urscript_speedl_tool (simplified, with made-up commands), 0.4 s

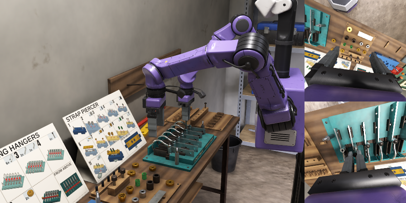R 156 631 1603, 0 100 0, -45 0 -89, 13. L 7 498 1166, 0 100 0, -26 0 -96, 94. Base. Camera 759, -1 32 95, 100 2 0

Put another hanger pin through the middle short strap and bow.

right: speedl(in_tool([0.003, -0.001, 0.051, 0.00, 0.00, 0.00]), a=5)
right: rq_move(231)
left: speedl(in_tool([0.000, 0.000, 0.000, 0.00, 0.00, 0.00]), a=5)
left: rq_move(0)
set_base([0.000, 0.000, 0.000])
